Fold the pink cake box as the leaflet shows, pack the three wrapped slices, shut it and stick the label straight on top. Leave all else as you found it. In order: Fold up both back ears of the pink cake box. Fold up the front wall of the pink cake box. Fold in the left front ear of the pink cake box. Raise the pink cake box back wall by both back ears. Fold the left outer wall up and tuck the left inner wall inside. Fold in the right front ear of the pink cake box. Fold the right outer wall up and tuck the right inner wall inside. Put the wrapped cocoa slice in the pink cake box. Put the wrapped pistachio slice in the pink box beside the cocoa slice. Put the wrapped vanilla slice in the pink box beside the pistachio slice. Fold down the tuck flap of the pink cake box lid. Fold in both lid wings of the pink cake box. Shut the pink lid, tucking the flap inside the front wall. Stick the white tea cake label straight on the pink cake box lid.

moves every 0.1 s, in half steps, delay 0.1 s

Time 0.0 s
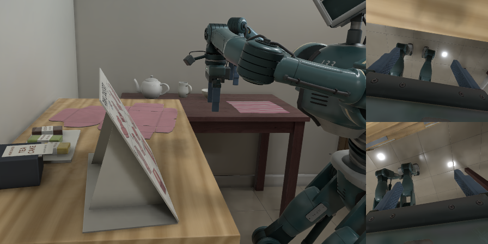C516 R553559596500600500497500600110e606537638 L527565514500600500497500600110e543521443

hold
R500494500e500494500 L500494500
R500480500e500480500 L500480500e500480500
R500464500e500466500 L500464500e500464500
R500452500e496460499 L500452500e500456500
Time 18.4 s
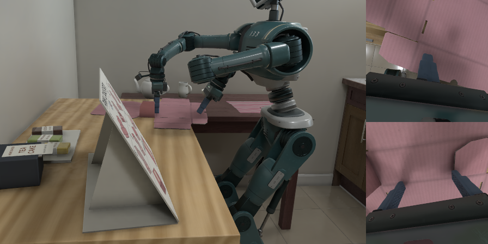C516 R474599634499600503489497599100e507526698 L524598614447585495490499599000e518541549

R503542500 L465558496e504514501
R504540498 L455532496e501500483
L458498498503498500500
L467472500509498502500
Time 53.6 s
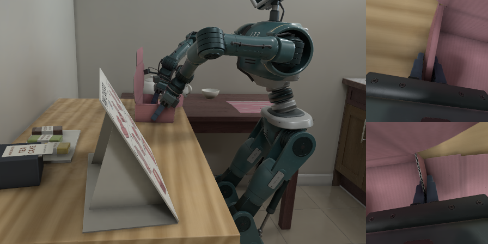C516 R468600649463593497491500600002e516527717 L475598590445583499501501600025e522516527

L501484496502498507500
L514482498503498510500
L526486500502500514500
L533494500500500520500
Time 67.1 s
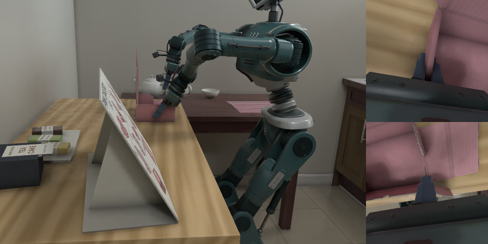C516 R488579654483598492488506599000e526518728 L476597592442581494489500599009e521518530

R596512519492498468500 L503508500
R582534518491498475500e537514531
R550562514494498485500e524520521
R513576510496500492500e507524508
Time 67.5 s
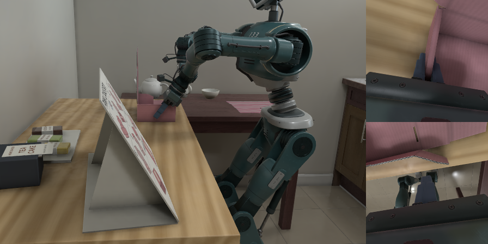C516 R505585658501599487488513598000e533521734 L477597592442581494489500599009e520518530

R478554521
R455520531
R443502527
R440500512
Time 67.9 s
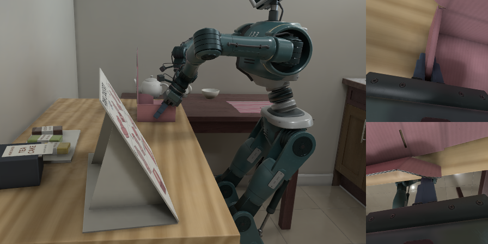C516 R497592663502599486489514598000e533523735 L477597592442581493489500599009e520518531

R439500490
R444500471
R457502451
R471502439
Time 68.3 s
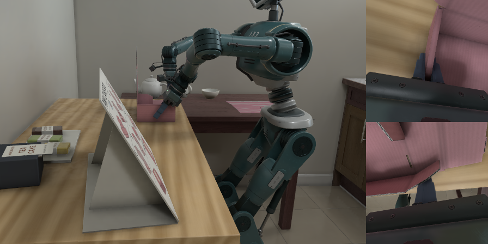C516 R487592660502599486489514598000e528523730 L476597592442581493488500599009e520518531

R490502439e459498458
R505502445e470494464
R521500448
R529500457
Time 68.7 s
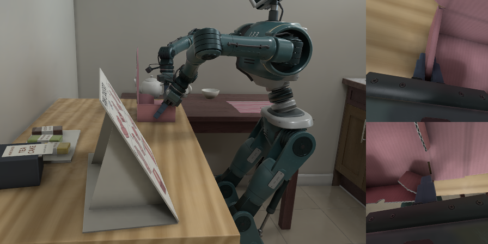C516 R486592648502599486488514598000e520523721 L477597592442581494490500599009e521518530

R527500473
R520496488
R503464500
R486432515496500502500
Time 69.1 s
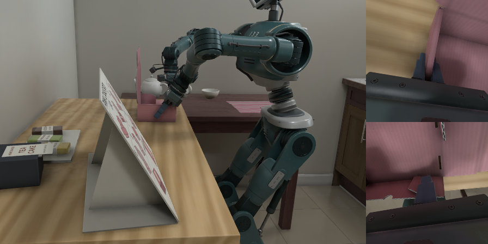C516 R490591643502599487489513598000e518523719 L477597592442581496492499600009e521518530

R483434550487504520500
R493460583475508539500
R498482600470512542500
R497496599470512538500
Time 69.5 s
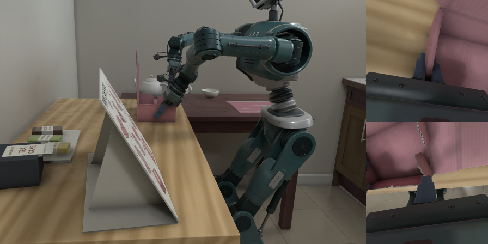C516 R488580655483595474489524596000e530520732 L477597592442581494489500599009e521518530

R492514598474510530500
R489530598476510522500
R487538599476510517500
R487538599476510517500
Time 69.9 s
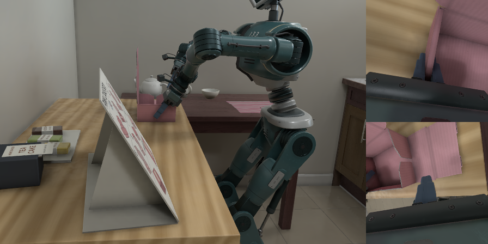C516 R486584678461581457490543590000e564524749 L477597592442581494489500599009e520518530

R487536599476510517500
R486534593478510518500e553500503
R489520560487506513500e530504501
R496506522e510504500
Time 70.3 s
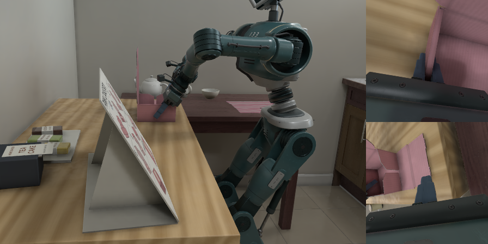C516 R483591696449569449490555583000e576524750 L477597592442581494489500599009e521518530

Re501500498
hold
hold
R498502499500500500500
hold
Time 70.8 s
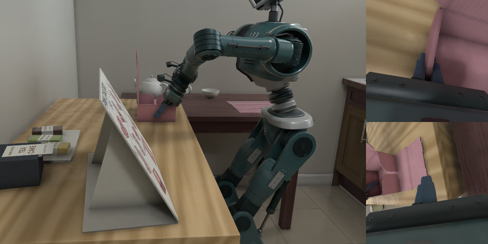C516 R483591696449569449490555583000e576524750 L477597592442581494489500599009e521518530

R490520497498502499500 L501508498504498501500
R473550492496502499500 L501506496514498501500
R470556489493502499500 L501506496516500502500
R483532489
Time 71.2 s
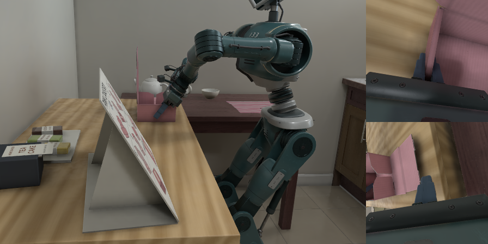C516 R479598695448567447491557582000e569526749 L477597592441581499488492599009e522519526

R498510486 L501506498503500500500
R503502477 Le500498500
R503502467
R501502463 L502506501
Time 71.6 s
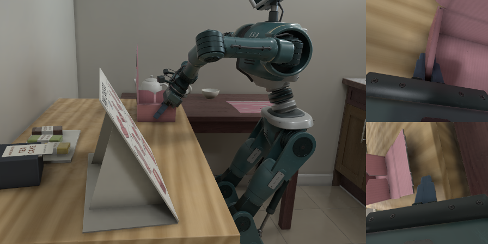C516 R479599691448567447491557581000e567526749 L477597592441581500488491599009e522519526

R500502464 L502508501496500499500
R495502474 L500514503486500499500
R493484477 L501518506486500499500
R490450467 L502518507493500499500
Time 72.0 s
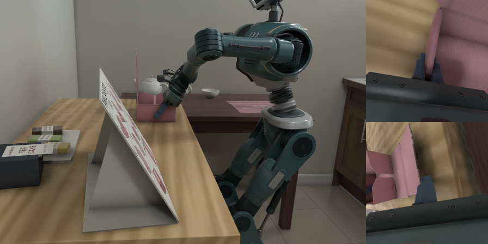C516 R479598686448567447492557581000e565527749 L476597591442581493488500599009e521518530

R486426459500498500515
R482422455
R476430453500500500527e475490496
R469438448e459486491 Le500506503
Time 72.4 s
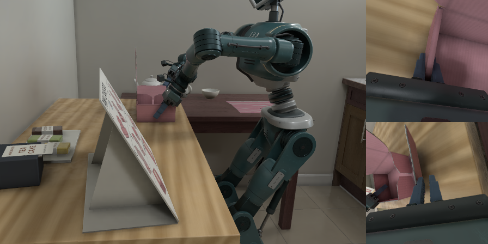C516 R476583678448568447492557582021e563525748 L476597591442581491485501599009e520518531

R464450442498500499524
R463462440
R464474442499500502522
R469482443e442490477 Le501510498
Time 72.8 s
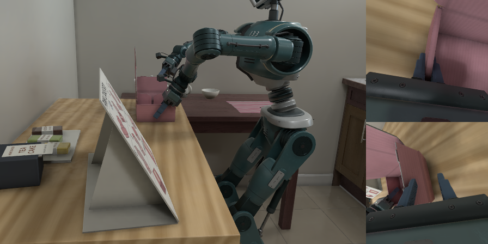C516 R470575667449568447492557581049e555524746 L476597592442581492487500599009e520518531

R476494446502500501500
R487502455509502502500
R499514456512502501512
R504522452512500501500
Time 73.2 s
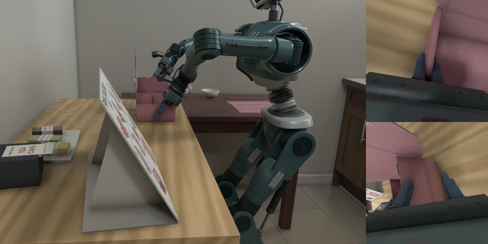C516 R467574656447569450491554584064e544522741 L476597592442581492487500599009e520518531

R503530451508500499505
R503540454
R503546464
R501550476
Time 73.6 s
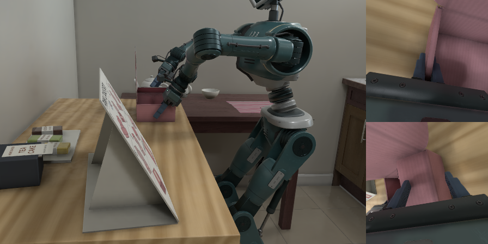C516 R468581647447571454491550586074e535524736 L476597592442581493487500599009e520518531

R499548484504498501500
R499544492514498501500
R500540497524500501495e470502474
R499538504533502503500
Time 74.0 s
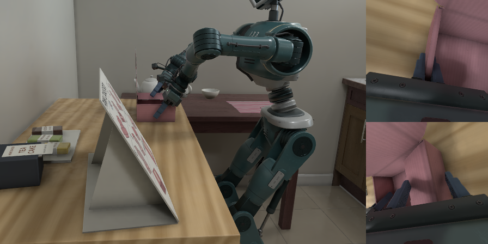C516 R468591644447574460490542590071e529528731 L476597592442581492487500599009e520518531

R498530509539500502487
R499526512542500502500
R497520513543500503484
R497514513542500502500
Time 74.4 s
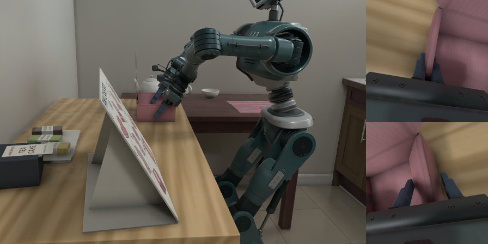C516 R468596646444581482489514598050e521527723 L476597592442581493488500599009e520518531

R499506514532500502483
R498502516520500500500
R495498519512502501484
R495496519507502501500e500488500
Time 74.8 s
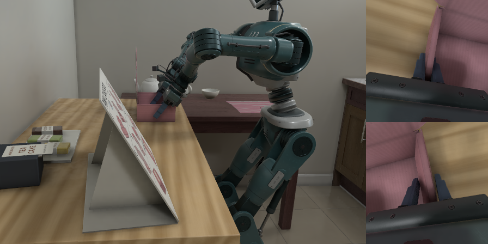C516 R468596648443582495489499599030e518526720 L476597592442581494488499599009e520518531

R495498519506502499490
R496502512506502499490
R497502508503502500483
R496502505
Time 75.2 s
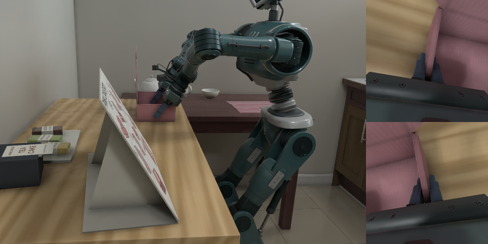C516 R468596650443582496489497599010e519525720 L476597593442581494488499599009e520518531

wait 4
R497504508504500501500 L504516495
R497506510507498501510 L504514495
R496510515507498501506
R495514516
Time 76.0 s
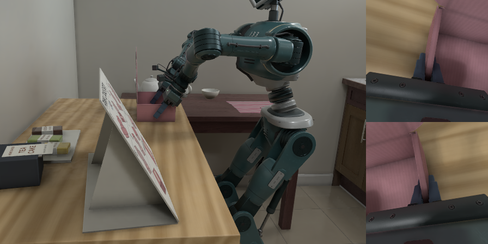C516 R467596650443582495487497599009e519525721 L476597593442581494488499599009e520518531

R495520516 L502512494
R496524515
R496530515
R497532510
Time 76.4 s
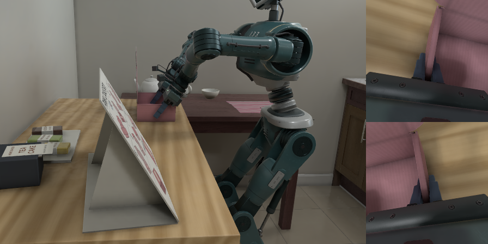C516 R467597651443582495487497599015e520526721 L477597593442581493488500599009e520518532

R497532510
R497534510
hold
hold
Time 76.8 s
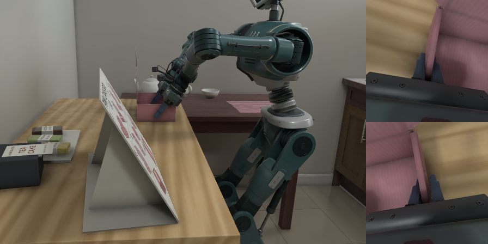C516 R467598651443582496487496599015e519526721 L477597593442581493488500599009e520518532

hold
R497516508499500502507 L501508496
R498502503494500501511 L500504497500502500515
R496492502494500501500
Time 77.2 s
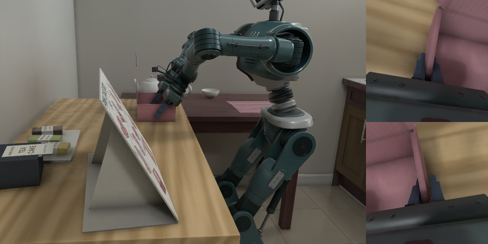C516 R467598651444583495487497599021e519526721 L477597593442581493488500599009e520518532

R498478499494498501500 L503494500501502498514
R516442499497498490500 L516454502501500488500
R535408504502500478534e515440514 L533410503504498478518e516438480
R550408524501506476500e526440522 L551400494504498472500e525430468
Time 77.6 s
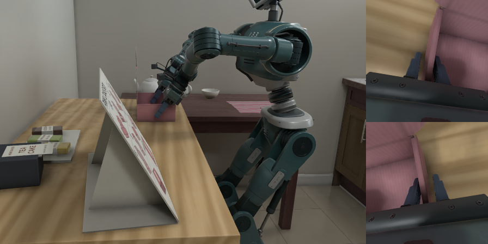C516 R469590652449586493487500599031e522520724 L479590593447584493488500599031e522512529

R558430546500514477500 L564416479504500472500e532442459
R566460574499524479500 L580442456502502474500e544460438
R573482595498530483500 L596464438503502477500e554476421
R577492603497532485500 L605476427502500478500e562486417
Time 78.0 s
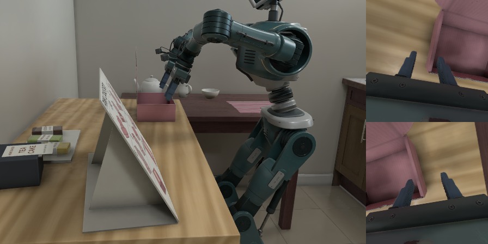C516 R480577661461592498496501600060e530515731 L491575588461592496488500599044e528503521

R577492606498534486500 L606476426502502478500e571490419
R576494605498534486500 L606476426502502478500
R577494603498534486500 L599478432502502478500
R578494604498534486500 L564486456
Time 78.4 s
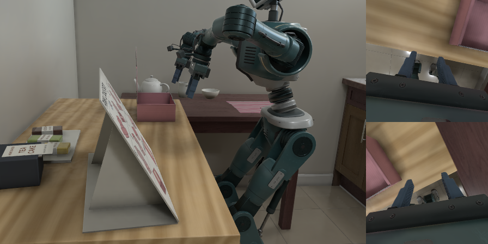C516 R498575686472596504523502597060e558520747 L516569572477597498489499599044e547502500

R577494606498534486500 L525496484499500494500
R577494606498534486500
R572494597497532488500
R546496561499520492500e571530497
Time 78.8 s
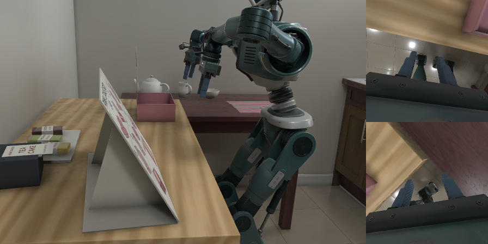C516 R514573707482598508546501589060e584529750 L521568568481598498489500599044e550502498

R517500524
hold
R500500500
hold
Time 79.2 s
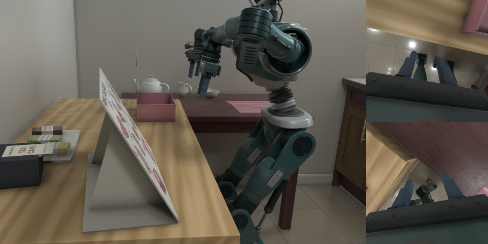C516 R517573713485599509551500586060e587531750 L521568568481598498489500599044e550502498

L500500500 B501503504
B502509509
B504515516
B505521522
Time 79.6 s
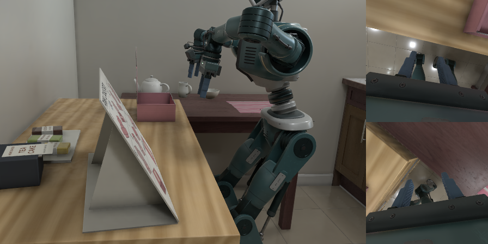C516 R516573709485599508550500587060e583531746 L522568565481598498488500599044e552502493

B506526528
B507530532
B508533536
B509535538
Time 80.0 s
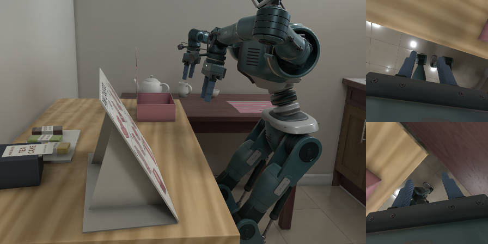C516 R507573690484599507542500591060e570531731 L525568546481598496479500598044e563502477

B509536539
B509536539
B508535538
B508533535
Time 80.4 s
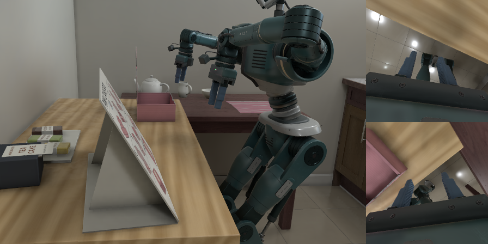C516 R498573666484599506533500595060e559531717 L531568525482598494469500595044e573502462

B507529532
B506525527
B505520522
B504514515
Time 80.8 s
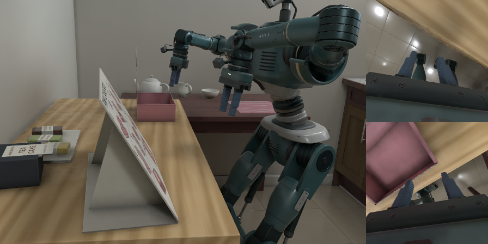C516 R492572641483599504523500597060e546530696 L540568504482598493459500591044e589502445

B502508509
B501504504
B503505507
B507510514
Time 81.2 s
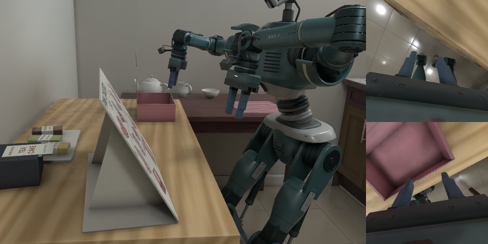C516 R491573635483599504520500598060e544531692 L542568500483598492457500590044e593502442

B512518522
B516525529
B518530535
B520533540
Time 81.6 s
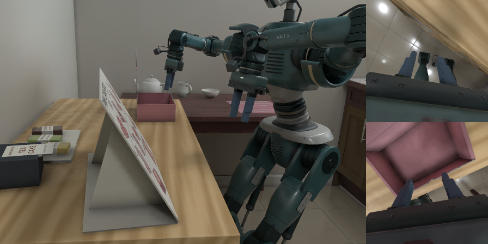C516 R486573617483599502513500599060e533531676 L546568486483598491451500587044e602502431

B521535543
B522536544
B522536543
B521534541
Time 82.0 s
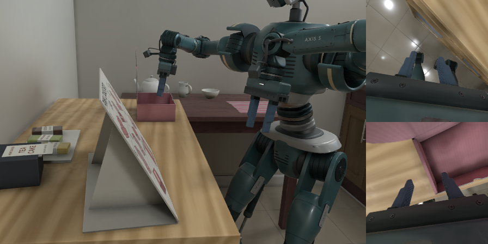C516 R480573589483599501502500600060e522531656 L554568465484598489441500581044e614502419

B519530537
B516526532
B512520525
B508514517
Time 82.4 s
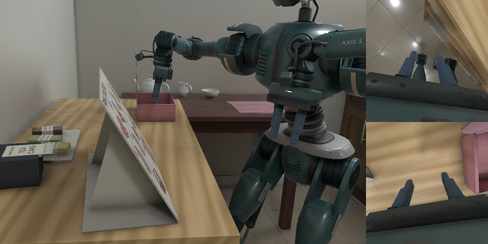C516 R477573558483599499490500599060e510530627 L566568444486598487432500573044e632502404

B504507509
hold
hold
hold
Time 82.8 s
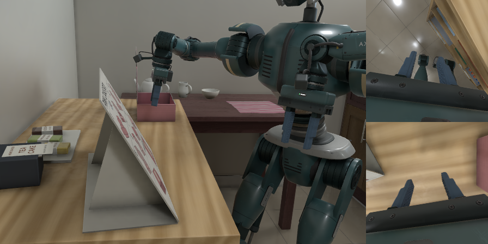C516 R477573552483599498488500599060e509531624 L569568440486598487430500572044e635502402

hold
R491500495
R445504483499500507500
R396508467498498516500
